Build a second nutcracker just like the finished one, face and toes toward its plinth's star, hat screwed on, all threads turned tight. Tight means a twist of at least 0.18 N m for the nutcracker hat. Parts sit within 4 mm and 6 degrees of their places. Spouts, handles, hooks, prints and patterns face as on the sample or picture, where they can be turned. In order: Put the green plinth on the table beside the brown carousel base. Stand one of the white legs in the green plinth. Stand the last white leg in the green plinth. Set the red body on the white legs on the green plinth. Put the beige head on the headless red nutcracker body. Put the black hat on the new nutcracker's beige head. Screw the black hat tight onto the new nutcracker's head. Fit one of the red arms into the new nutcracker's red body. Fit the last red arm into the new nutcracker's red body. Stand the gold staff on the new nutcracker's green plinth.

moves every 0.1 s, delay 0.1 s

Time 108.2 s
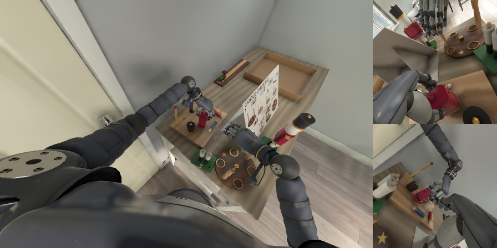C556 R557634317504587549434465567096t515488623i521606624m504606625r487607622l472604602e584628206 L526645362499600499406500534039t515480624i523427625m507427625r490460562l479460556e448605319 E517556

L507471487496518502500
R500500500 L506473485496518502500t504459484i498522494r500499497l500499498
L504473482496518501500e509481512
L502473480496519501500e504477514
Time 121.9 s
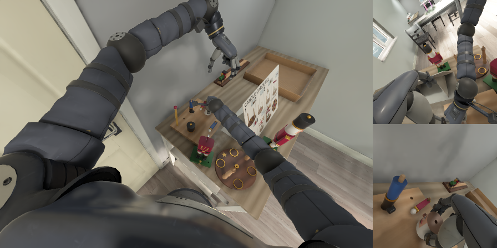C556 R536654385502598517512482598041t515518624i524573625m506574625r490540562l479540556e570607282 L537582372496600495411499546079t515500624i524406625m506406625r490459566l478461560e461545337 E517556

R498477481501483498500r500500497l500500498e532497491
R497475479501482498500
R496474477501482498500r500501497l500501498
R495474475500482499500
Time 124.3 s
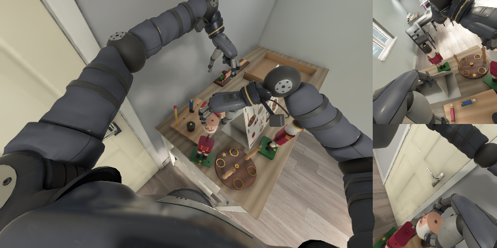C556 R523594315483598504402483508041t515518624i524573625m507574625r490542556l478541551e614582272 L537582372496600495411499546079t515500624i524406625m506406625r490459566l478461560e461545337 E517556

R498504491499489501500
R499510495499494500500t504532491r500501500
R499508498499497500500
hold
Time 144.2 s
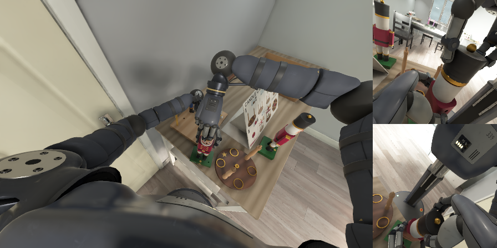C556 R522601312501600500456501410046t515515624i524577625m507577625r490540562l479539556e595550295 L523631314472555422406500534059t516491625i524417625m507417625r489458556l478458551e448606319 E517556

R501500500500551501500r500500497l500500498e537493473
R500501499500551501500
R500501499500550500500t500509499i500495499m500495499e527482474
R500500499500546500500t500503500i500498500m500498500r500500501
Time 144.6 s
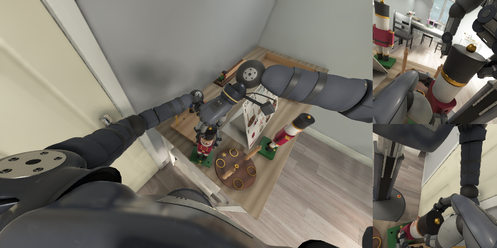C556 R522602312501600500410500457046t515515624i524577626m507577625r491540559l479539553e610548284 L523632314472555422406500534059t516491625i524417625m507417625r489458556l478458551e448606319 E517556

R500500500501538501500t500499500i500501500m500501500l500500501
R500500500501515501500t500498500i500503500m500502500
R500501500500491500500t500497500i500504500m500504500e498505503
R500501500500474500500t500496500i500504500m500504500
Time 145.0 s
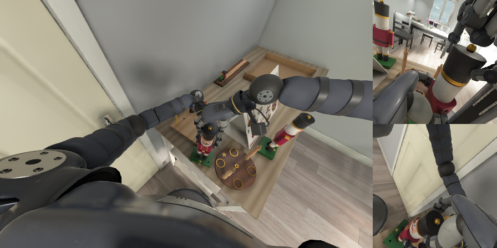C556 R522602312500600500401500515050t515514624i524578626m507578626r491540559l479539554e616540277 L523632314472556422406500534059t516491625i524417625m507417625r489458556l478458551e448606319 E517556

R500500501500464500500i500504500m500504500r500500502l500500502
R500500500499459500500t500499500r500501503l500500503e480517521
R499500500500456500500r500500504l500500503
R499500500500455500500r499501503l500500504e470509525
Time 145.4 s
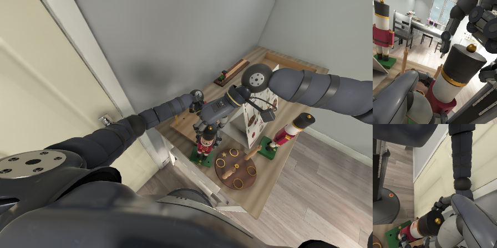C556 R522602312500600500406500467058t515510624i524583626m507583626r491540561l479539556e611547283 L523632314472555422406500534059t516491625i524417625m507417625r489458556l478458551e448606319 E517556

R499500500500455500500r499500502l500500502
R500500500500455500500r500500502l500500502e465503523
R500500500500455499500
R500500500500455499500e464496518
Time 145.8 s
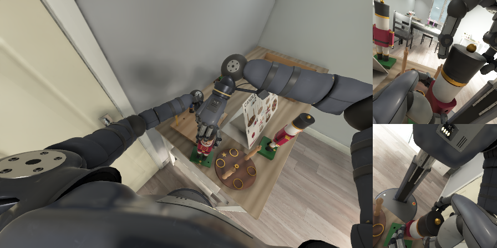C556 R522603312499600500447500415058t515511624i524584626m507583626r490540565l478539559e597551293 L523632314472555422406500534059t516491625i524417625m507417625r489458556l478458551e448606319 E517556

R500501500500457500500t500504500i500496500m500495500r500500501 Le499501502
R500500501500465500500t500505500i500495500
R500500501501476499500m500494500e482487506
R500501499501488499500t500504500i500495500m500494500
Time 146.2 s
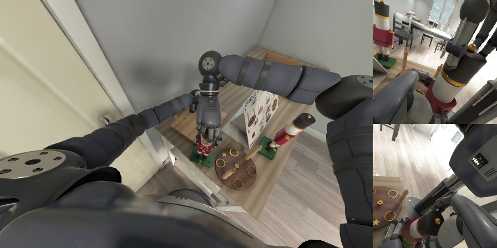C556 R522602312499600499506499400052t515513625i524580626m507579626r490540566l478539560e584549300 L523632313472555422406500534059t516491625i524417625m507417625r489458556l478458551e448605319 E517556

R500499500500496500500t500499500i500495500m500499500
R501500500t500500499i500499500m500499499
Rt500505500i499499500m500497499r500500499
Rt501511499i499497499m500495499r500500497l501501498
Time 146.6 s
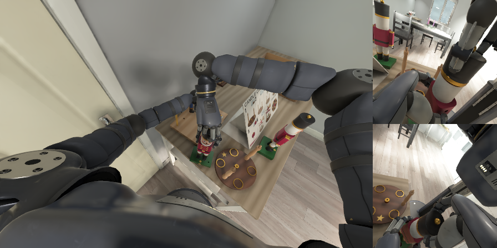C556 R522602312500600500518500402049t515513624i524577626m507577626r490540566l478539560e582547300 L523632314472555422406500534059t516491625i524417625m507417625r489458556l478458551e448605319 E517556

Rt501513499i499495499m500494499
R500500500500513500500r500500497l501501497e506497498
R500500500500534500500t501512498i500494499m500493498r500500497
R501500500500549500500r500500497l500500498e536501485
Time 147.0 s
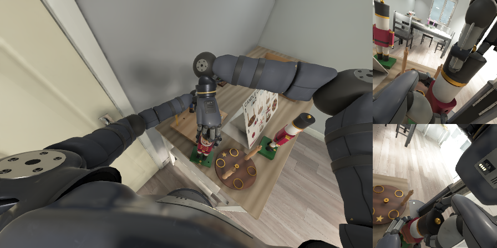C556 R522602312500600500510500401047t515516624i524577625m507577626r490540563l479540557e583546300 L523632314472555422406500534059t516491625i524417625m507417625r489458556l478458551e448605319 E517556

R501500500500554500500r500500497l500500498
R501500499500555500500e544496475
R500500499500556500500r500500497l500501498
R500500500500555500500e539488470 Lt500469494m499514497r500499500
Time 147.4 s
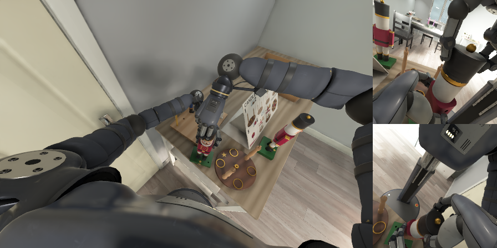C556 R522603312500600500438500421046t515515624i524577625m507576625r490540560l479540555e599546292 L523632314472555422406500534059t516491625i524417625m507417625r489458556l478458551e448605319 E517556

R500500500501554501500r500501498l500501498
R500500500501552501500t501506500i499497500m500497500r500501500l500500499e525474472
R500500499500548501500t499500500i500500501m500500501r500500501l500499501
R500499499500530501500t500499500i500502500m500502500e502468487
